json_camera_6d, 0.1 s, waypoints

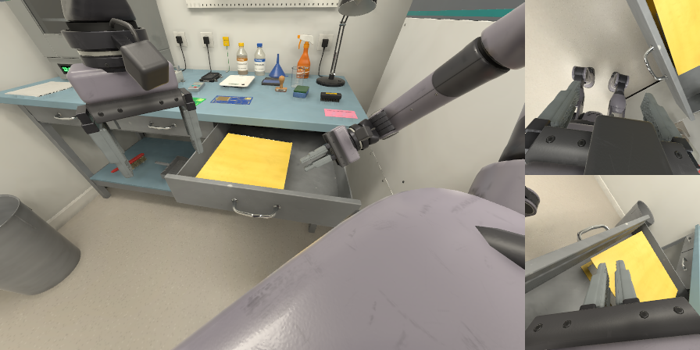R 121 -31 487, -86 45 23, -49 -87 -11, 14. L -154 -32 276, 0 74 67, 83 -38 42, 94. Camera 1194, 0 -74 -67
{"right": {"position": [0.121, -0.031, 0.487], "rotation": [-0.146, 0.204, -0.968, -0.485, -0.867, -0.110], "gripper": 0.014}, "left": {"position": [-0.154, -0.032, 0.276], "rotation": [-0.564, -0.556, 0.611, 0.826, -0.380, 0.417], "gripper": 0.094}}

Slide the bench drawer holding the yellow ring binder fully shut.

{"right": {"position": [0.121, -0.008, 0.456], "rotation": [-0.157, 0.046, -0.987, -0.492, -0.870, 0.038], "gripper": 0.000}, "left": {"position": [-0.155, -0.033, 0.276], "rotation": [-0.564, -0.556, 0.611, 0.826, -0.380, 0.417], "gripper": 0.094}}
